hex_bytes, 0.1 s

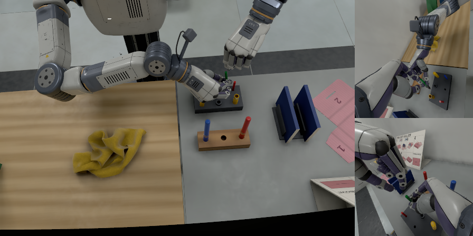R 112 716 478, 65 63 43, 51 6 -86, 1, tips 13 36 125, 24 50 125, 6 53 124, -10 42 57, -22 41 52. L 125 639 493, -3 100 -3, 66 5 75, 6, tips 15 -32 124, 16 -62 126, 6 -43 74, -9 -40 66, -21 -39 60. Base. Camera 868, -4 89 46, 100 4 0

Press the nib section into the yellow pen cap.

84B83985E8097F4807FFF8008008008008008008008008008008008008008008007A685780C800800800F05800800800800800800800800800800800800800800800800800800
